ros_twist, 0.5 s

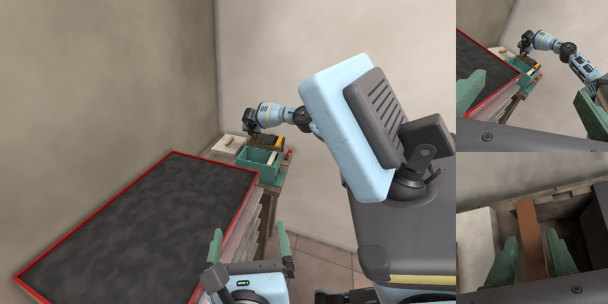R 578 -716 918, -5 -58 -82, -100 9 -1, 35. L 402 171 1183, 22 -97 -7, -93 -23 28, 110. Base. Camera 352 419 1523, 28 -80 -53, -95 -33 -2

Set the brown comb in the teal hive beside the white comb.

right_twist: {linear: {x: 0.000, y: 0.000, z: 0.020}, angular: {x: 0.00, y: 0.00, z: 0.00}}
right_gripper: {position: 0.000}
left_twist: {linear: {x: 0.000, y: 0.000, z: 0.000}, angular: {x: 0.00, y: 0.00, z: 0.00}}
left_gripper: {position: 0.110}
cmd_vel: {linear: {x: 0.000, y: 0.000}, angular: {z: 0.000}}
